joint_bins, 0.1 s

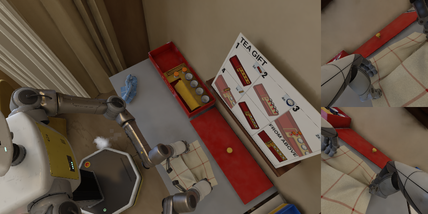R joints 30 75 -63 116 25 -48 72, 579 -381 51, 0 0 -100, 100 1 0, 0, tips 17 43 135, 23 53 135, 6 54 135, -12 52 132. L joints 53 0 -76 80 12 -86 89, 583 -184 17, 0 0 -100, -100 0 0, 45, tips 14 -20 134, 25 -81 135, 6 -81 136, -11 -82 131. Torso joints 760. Base. Camera 448 -347 1169, 14 37 -92, 88 -48 -6

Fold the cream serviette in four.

128 128 128 128 128 128 128 0 128 128 128 128 128 128 128 128 128 128 128 128 128 128 128 127 128 129 128 111 128 128 128 128 128 128 128 128 128 128 128 128 128 128 128 128
